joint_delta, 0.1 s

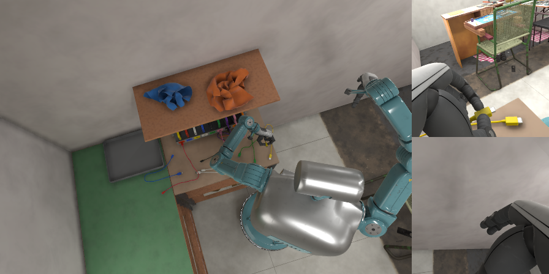R joints 136 6 -80 61 -90 102 -125, 472 -23 654, 0 0 -100, 100 0 0, 96, tips 15 -12 123, 21 106 124, 4 106 125. L joints 8 38 -10 97 84 -85 -35, 329 232 87, -42 -28 -86, -54 84 0, 2, tips 18 -35 106, 19 -58 108, 6 -45 63. Torso joints 407. Base. Camera -202 248 1653, 27 21 -94, 39 -92 -9

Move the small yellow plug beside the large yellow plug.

L426492525477484566460498t501496498i501504498m500500500 B500500500
